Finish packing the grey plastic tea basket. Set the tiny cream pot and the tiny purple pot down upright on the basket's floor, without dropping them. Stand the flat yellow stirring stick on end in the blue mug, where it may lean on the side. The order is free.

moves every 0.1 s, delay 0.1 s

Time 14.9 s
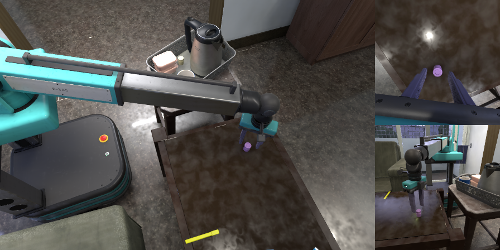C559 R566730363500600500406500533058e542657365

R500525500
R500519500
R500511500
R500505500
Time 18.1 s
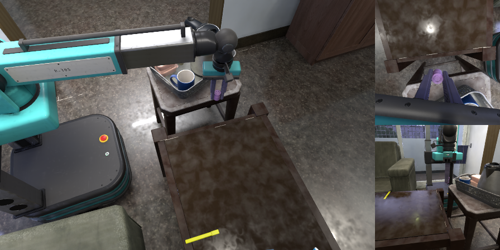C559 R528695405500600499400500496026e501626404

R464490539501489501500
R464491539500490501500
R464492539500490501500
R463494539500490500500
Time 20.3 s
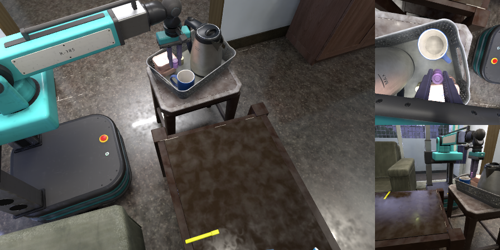C559 R489703448500600500406500466026e466635437

R500538500
R500533500
R500526500
R500517500
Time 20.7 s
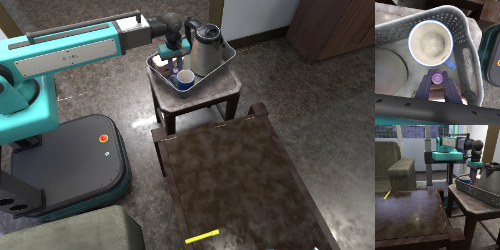C559 R489718448500600500406500466026e466647437

R500510500
R500505500
R500502500500500500512
hold
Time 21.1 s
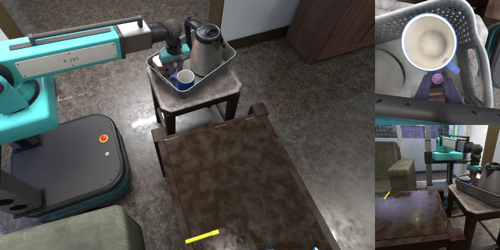C559 R489722448501600500406500466026e466649437

hold
hold
hold
hold
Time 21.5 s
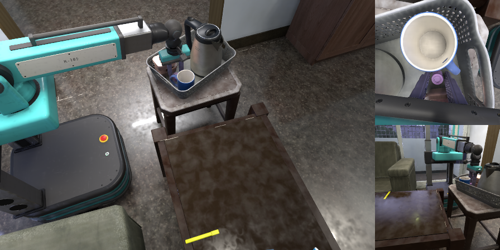C559 R489722448500600500406500466038e466649437

R500499500
hold
R500499500
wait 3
R500492500
R500483500
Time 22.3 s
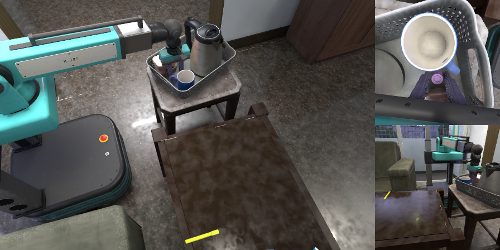C559 R489722448500600500406500466038e466648437

R500473500
R500466499
R500457497
R500452493500501501508
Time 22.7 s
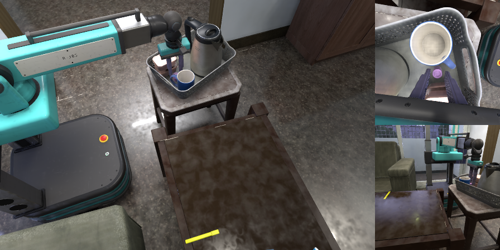C559 R489709448501600500406500466038e466636436

R501457477501503501500
R501468460501505500500
R501480448501507500500
R503490445501509501500
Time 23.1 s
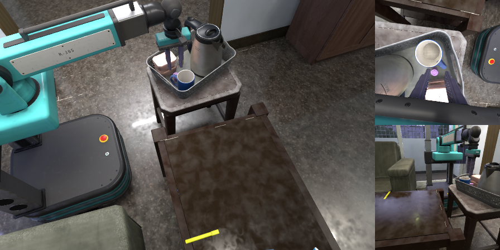C559 R489693436500600501404501471046e465624423

R504499443501512501500
R505505443501515501500
R505509444502517500500
R506510445502518500500
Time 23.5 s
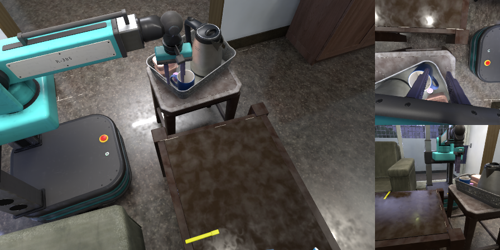C559 R490693412500600504401500489046e466625401

R506511445502519500500
R506511445502519500500
R506511444502519500500
R505511444502519499500
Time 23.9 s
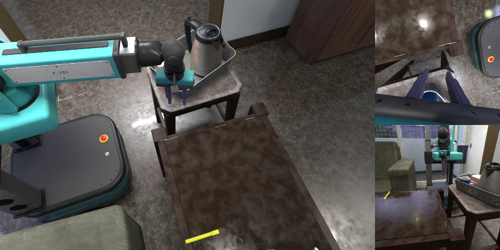C559 R492698389501600508401500517046e467629379

R505510444502519499500
R505510445502519499500
R506511444502519499500
R506511444502519498500
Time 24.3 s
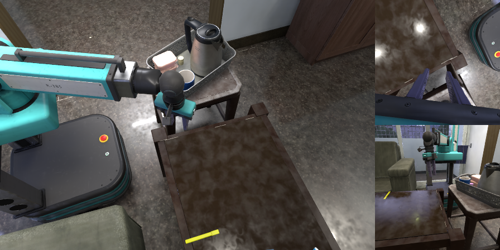C559 R495702365505599512410500544046e466633358

R505510444502518498500
R505510444501518498500
R505511444501519498500
R506511444501519498500
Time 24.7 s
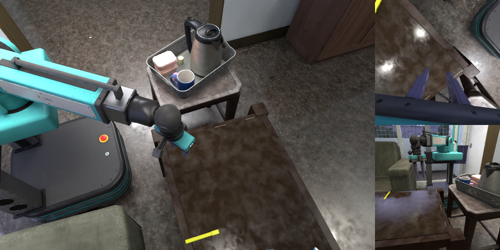C559 R497707341511598513425500566046e465637338

R506511444501519498500
R505512443501519498500
R505512443501518497500
R505512444501517497500
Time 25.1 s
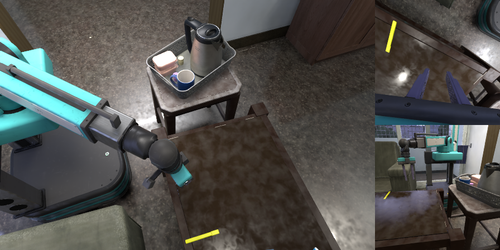C559 R499712317518598512447499585046e464642318

R505513444500515498500
R505514444500513498500
R505515445500510499500
R505516447499508499500
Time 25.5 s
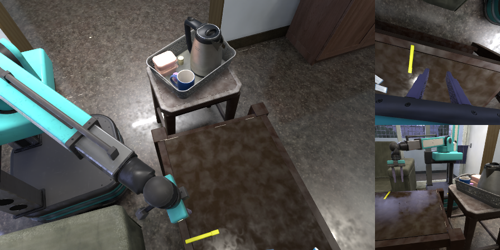C559 R500717293523597509465499594046e464648298

R505516454499505499500
R503516464499503499500
R503515475
R503514485
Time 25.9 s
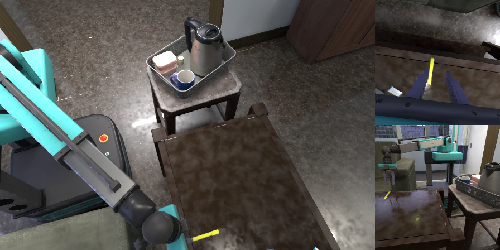C559 R502724275525597508472500596046e466654285

R501508493
hold
hold
R500500501
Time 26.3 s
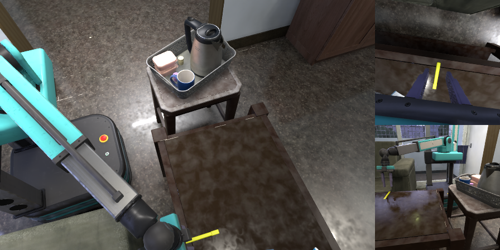C559 R502727272525597507472500596046e466656284

hold
hold
hold
R501501500
hold
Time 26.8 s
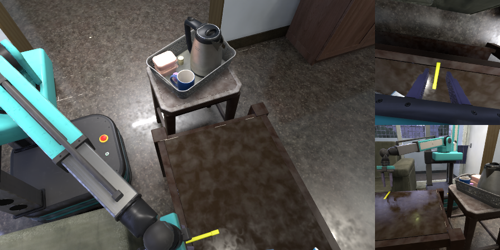C559 R503727273525597507472501596046e466656284

hold
hold
R500505500
R501511500
R503518501
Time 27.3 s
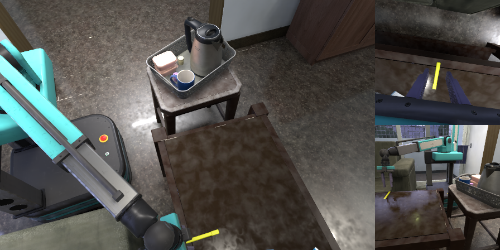C559 R503729273525597507472501596046e467658284

R503522501
R502520501
R502514500
R502510501
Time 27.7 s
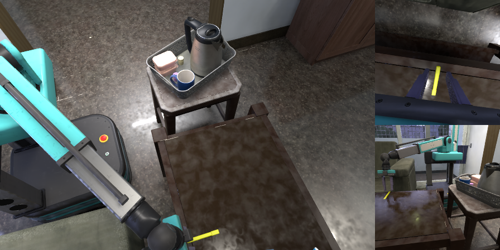C559 R504737273525597507472501596046e468665284

R501508501
R500505500
hold
hold
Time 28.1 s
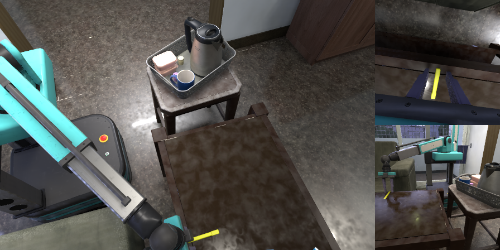C559 R504740273525597507472501596046e468667284

hold
R501499500501500500460
R501499500501500500460
R500500500500500500460
hold
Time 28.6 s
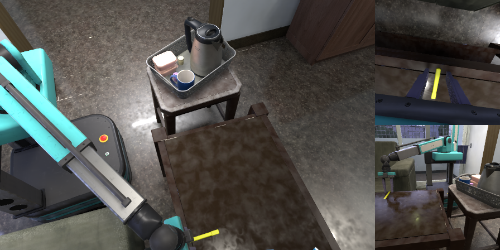C559 R504740273525596508472500596036e468667283

R500500500500500500475
hold
R500496500
R500489500
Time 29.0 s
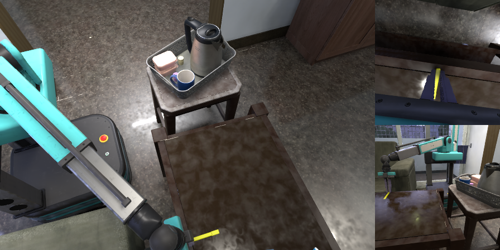C559 R504740273525596508472500596011e468666283

R500477502
R500466506
R500459516500502501500
R500458529500505501500
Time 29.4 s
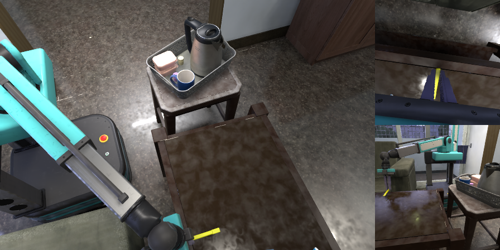C559 R504729275525597507472500596011e468655287

R501461539500508500500
R501465544500511500500
R501470545500515500500
R501473543501518500500
